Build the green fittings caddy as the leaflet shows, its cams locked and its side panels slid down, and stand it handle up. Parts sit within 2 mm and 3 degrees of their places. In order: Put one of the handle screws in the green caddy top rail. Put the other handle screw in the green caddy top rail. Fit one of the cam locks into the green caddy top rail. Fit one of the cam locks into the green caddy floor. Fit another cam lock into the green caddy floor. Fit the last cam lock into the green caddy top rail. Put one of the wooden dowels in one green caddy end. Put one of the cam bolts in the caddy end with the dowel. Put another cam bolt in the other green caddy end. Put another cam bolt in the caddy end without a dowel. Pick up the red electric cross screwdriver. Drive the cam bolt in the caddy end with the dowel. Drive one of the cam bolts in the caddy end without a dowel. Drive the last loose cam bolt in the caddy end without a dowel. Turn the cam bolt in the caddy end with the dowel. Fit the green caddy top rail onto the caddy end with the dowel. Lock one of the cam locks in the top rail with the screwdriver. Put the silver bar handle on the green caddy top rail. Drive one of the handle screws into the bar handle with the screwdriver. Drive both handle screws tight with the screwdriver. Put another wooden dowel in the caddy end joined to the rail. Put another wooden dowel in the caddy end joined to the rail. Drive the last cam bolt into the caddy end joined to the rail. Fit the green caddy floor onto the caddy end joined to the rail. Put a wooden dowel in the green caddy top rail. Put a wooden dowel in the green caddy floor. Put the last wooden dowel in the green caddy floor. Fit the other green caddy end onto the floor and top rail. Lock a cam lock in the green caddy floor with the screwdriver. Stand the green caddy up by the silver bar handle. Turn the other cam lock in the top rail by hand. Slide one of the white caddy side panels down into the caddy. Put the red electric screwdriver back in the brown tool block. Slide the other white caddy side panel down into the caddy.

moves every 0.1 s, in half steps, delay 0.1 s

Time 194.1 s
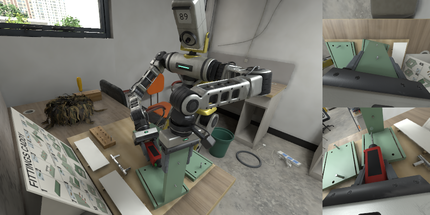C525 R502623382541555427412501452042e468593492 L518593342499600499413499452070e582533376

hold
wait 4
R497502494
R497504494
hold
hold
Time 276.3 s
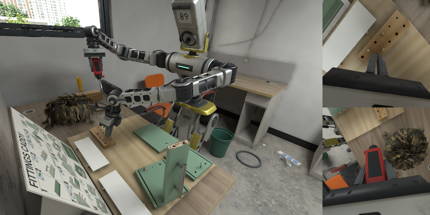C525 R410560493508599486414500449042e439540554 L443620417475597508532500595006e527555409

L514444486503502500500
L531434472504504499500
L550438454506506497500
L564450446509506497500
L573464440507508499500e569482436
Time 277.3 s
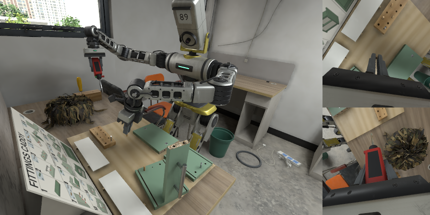C525 R410560493508599486414500449042e439540554 L473600393477596517542494591006e555545383

L590512451499512501500e585502473
L592520454496512501500e588502478
L591530459494512500500e586508485
L587542466494512500500e578512491
L574552473494510500500e564516496
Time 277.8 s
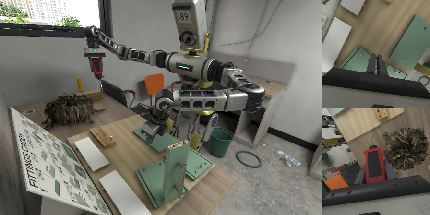C525 R410560493508599486414500449042e439540555 L497605381477596516551498586006e580546376

L558558479494508500500
L534556489
R500498500 L511548497
L501528499
hold
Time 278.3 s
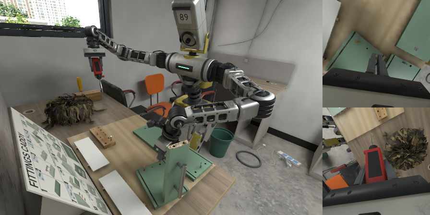C525 R410560493508599486414500449042e439540554 L508619377478597515556500583006e590551376

L500500500
hold
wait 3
L500502500499500501500
L500506500
L501510499497500500500
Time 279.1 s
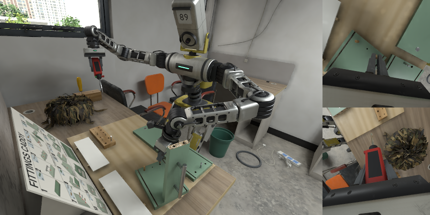C525 R410560493508599486414500449042e439540554 L508619377478597514555501583006e590552376

L501510499497500500500
L500514500
L500518500
L500522500
L500526500
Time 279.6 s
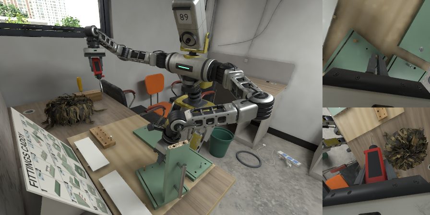C525 R410560493508599486414500449042e439540554 L508622377478597513555502583006e590553376

L500524500
hold
hold
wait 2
L500506500
L500496500500500500511
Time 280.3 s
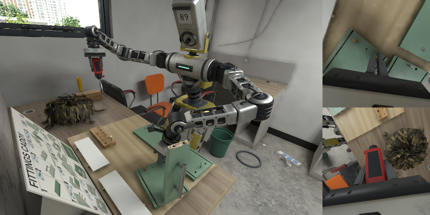C525 R410560493508599486414500449042e439540554 L508624377477597513555502583006e590554377

L500494500
hold
hold
L500494500
L497472500
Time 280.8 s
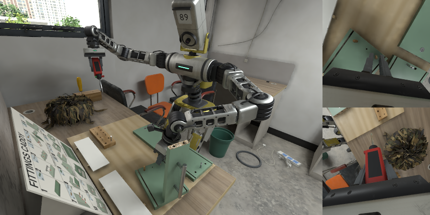C525 R410560493508599486414500449042e439540554 L508623377477597513555502583017e590554377

L491450503e494472497
L466452519e470478498
L435470539e439490501
L416488549
L412494550501500499500
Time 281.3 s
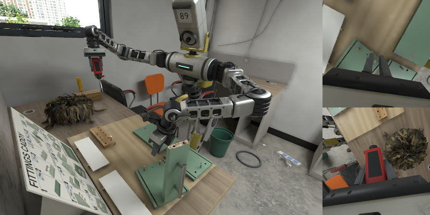C525 R410560493508599486414500449042e439540555 L500614381477597513555502583017e584550376

L410496551
L412498553
L410498551e411502532
L410498551e409498539
L410498551500500500500e409496547
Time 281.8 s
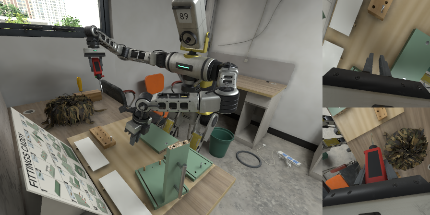C525 R410560493508599486414500449042e439540554 L476613395478597514555501583017e559551382

L412498550
L413496549
L417500547
L439510535501498501500
L466520519
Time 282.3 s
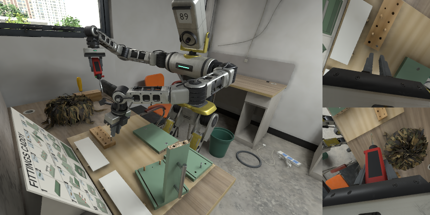C525 R410560493508599486414500449042e439540554 L452612409479597514556500583017e536551398

L489516506
L497506500
hold
hold
hold
hold
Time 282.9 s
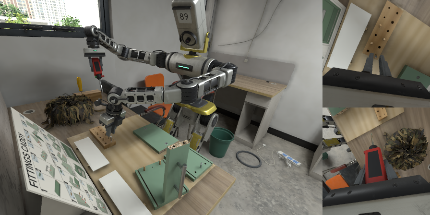C525 R410560493508599486414500449042e439540554 L448615411478597514555500584017e531553403

hold
L500512500500502500500
L500524500
L500526500
L501522499
hold
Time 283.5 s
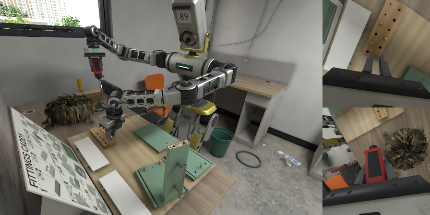C525 R410560493508599486414500449042e439540554 L448620411478597515556500583017e531556404

L500504500
hold
L500500500500500500483
hold
hold
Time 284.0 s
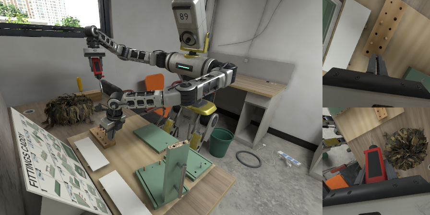C525 R410560493508599486414500449042e439540554 L448621411478597515556500583005e531556405

hold
hold
hold
L500488500
L501474501
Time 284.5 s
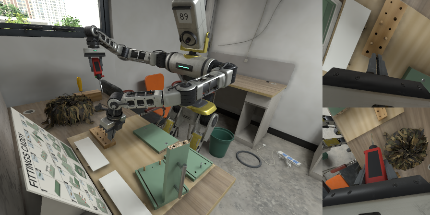C525 R410560493508599486414500449042e439540554 L448621411479597515556500583005e531556405

L506454497
L514444489e514464475
L540458469
L568482450
L581494440
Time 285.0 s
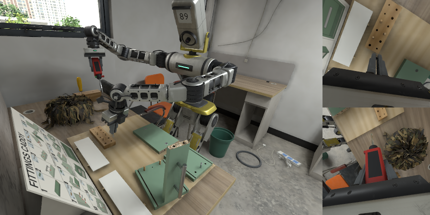C525 R409560493508599486414500449042e439540554 L454610407478597514556501583005e536550398

L583498439
L581500440e578496451
L581500440e577492458
L583500439e580494464
L584500440e580498470
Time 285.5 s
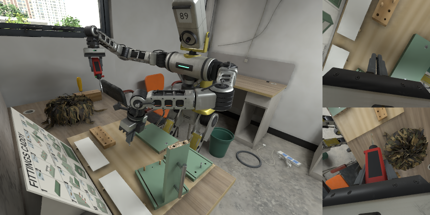C525 R410560493508599486414500449042e439540555 L476609390478597514556500583005e558549383

L581500440e578500477
L580502441e575498482
L573514446
L560526455
L534536475
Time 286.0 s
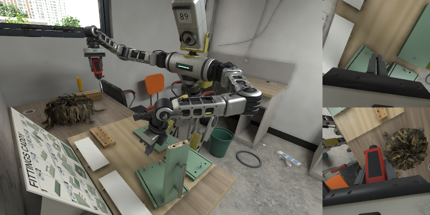C525 R410560493508599486414500449042e439540554 L497611375478597514556500583005e579549377

L511540492499500499500
L500526500
L499510501
hold
hold
hold
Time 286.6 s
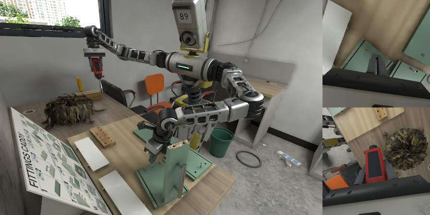C525 R410560493508599486414500449042e439540554 L500618373479597514556500583005e581552377

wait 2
L501504499
L503506497501500501500
L503506500
hold
L500500500
hold
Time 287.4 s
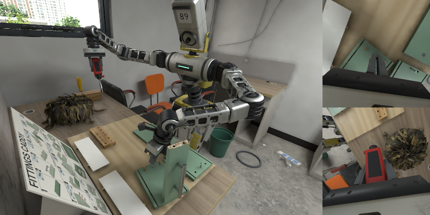C525 R410560493508599486414500449042e439540554 L500619373478597515556500583005e582553377

hold
L500502500
L500506500
L500508500
L500508500
L500506500
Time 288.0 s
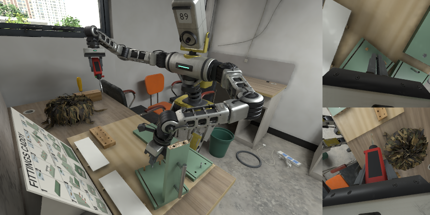C525 R410560493508599486414500449042e439540554 L500620373478597515556500583005e582553377

hold
hold
L500500500
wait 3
L500500500500500500512
hold
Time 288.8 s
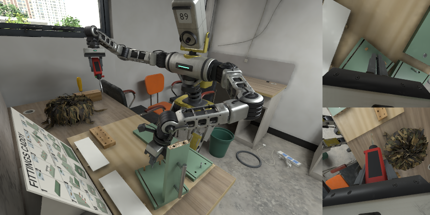C525 R410560493508599486414500449042e439540554 L500620373478597515556500583005e582554377

hold
hold
L500492500
L500470500
L510452502
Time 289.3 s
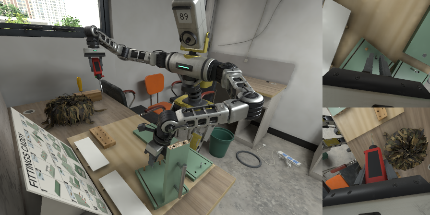C525 R410560493508599486414500449042e439540554 L500619373478597515556500583017e582553377

L534448506
L559454509
L579470512
L590482515
L593488515
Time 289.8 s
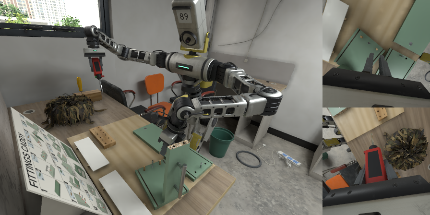C525 R410560493508599486414500449042e439540554 L514608375478597514556500583017e595549376

L593488515
L593488515
L593488515
L590488515
L582488515
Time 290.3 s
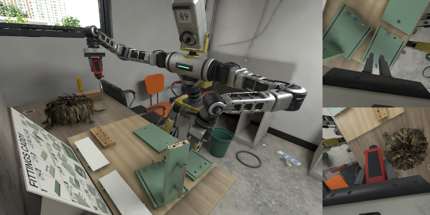C525 R410560493508599486414500449042e439540554 L539604379478597514556500583017e620546383

L564490511
L542494506
L520498503
hold
hold
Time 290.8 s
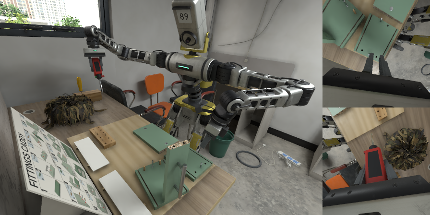C525 R410560493508599486414500449042e439540554 L551602381478597514556500583017e633544391

R513500485500490503500
R526500466499480507500
R536502448498472510500
R540502441497468511500
R543504438496466513500
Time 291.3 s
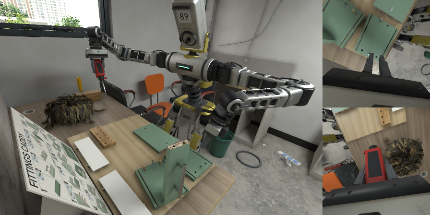C525 R415561485505599487423495436042e438540552 L551602381478597515556500583017e633544391

R545504440496466513500
R545502440496466513500
R543502438497466511500
R545502437497466511500
R545504437496466513500
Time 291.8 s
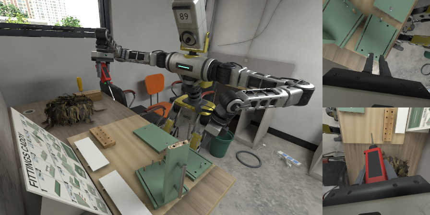C525 R427562468498599484449485416042e435541542 L551602381478597515556500583017e633544391

R545504440496464513500
R545502440496466513500
R546502438497466511500
R545502437496466513500e501490446
R543502438496466513500
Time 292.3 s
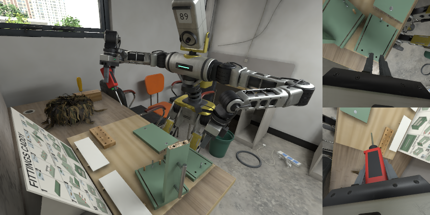C525 R439564451492597479481478404042e434541529 L551602381478597515556500583017e633544391

R543502438496466513500
R546502438498464513500
R546502438497464514500
R545502437496466513500
R543502438497466511500
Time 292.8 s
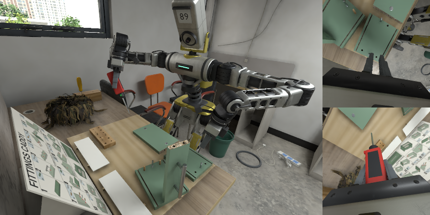C525 R452565434488595473516475404042e436540513 L551602381478597515556500583017e633544391

R546502438496466513500
R546504438496466513500
R546502438496466513500
R546502438497466511500
R547502437497466511500
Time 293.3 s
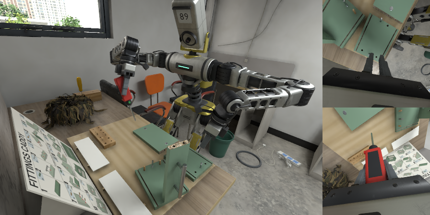C525 R464566417486593466548476416042e440539498 L551602381478597515556500583017e633544391

R546502438496466513500
R546502438496464513500
R546502438496464513500
R546502438496466513500
R547502440496466513500
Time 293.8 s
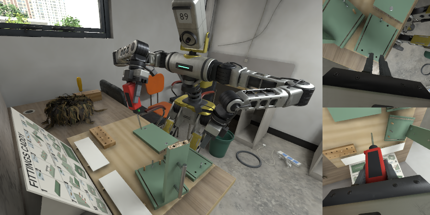C525 R476567400488591459576482437042e448537484 L551602381478597515556500583017e633544391

R547502440496466513500
R546502438496466513500
R547502437496466513500
R549502438496466513500
R547502440496466513500
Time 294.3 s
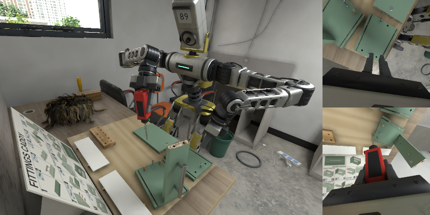C525 R489569383492588453593490465042e460536472 L551602381478597515556500583017e633544391

R546504441497466511500
R543514444497468511500
R537526452496474510500
R522538473497484506500
R506542492
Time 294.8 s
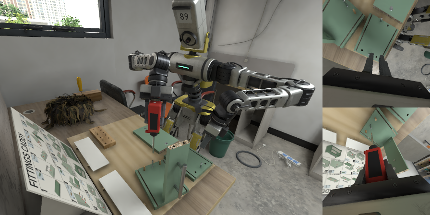C525 R500573368496586449600500493042e474537462 L551602381478597515556500583017e633544391

R499528501
hold
hold
R500498500
hold
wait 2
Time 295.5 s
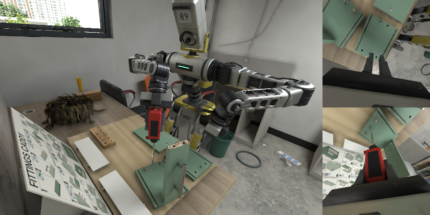C525 R500579368497586449600500494042e474540462 L551602381478597515556500583017e633544391

R500504506499500501500
R498512510
R497512508
R497508503
R500506500
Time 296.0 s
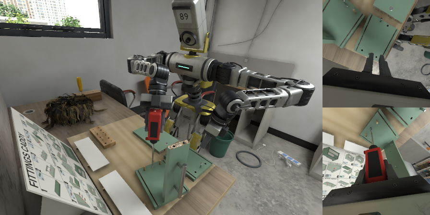C525 R500581369496585448600500494042e472541463 L551602381478597515556500583017e633544391

R500506500
R501504501
R501506501
R500508500
R500510500
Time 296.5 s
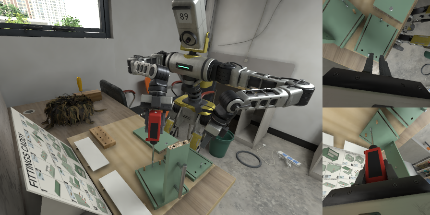C525 R500582369496585448600501494042e472542463 L551602381478597514556500583017e633544391

hold
hold
hold
hold
R499510499
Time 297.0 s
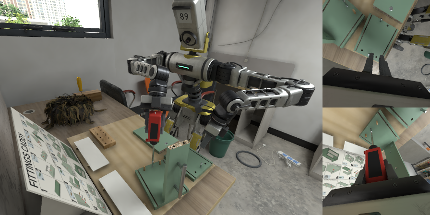C525 R500582369496585448600501494042e472542463 L551602381478597515556500583017e633544391

hold
R497512500
R499514499
hold
R499516499
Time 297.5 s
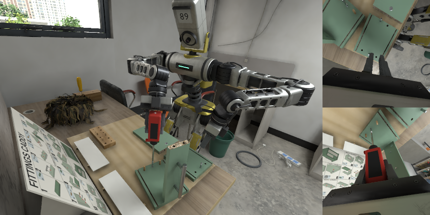C525 R500582369497585448600500494042e472542463 L551602381478597514556500583017e633544391

hold
hold
R499514499
hold
hold
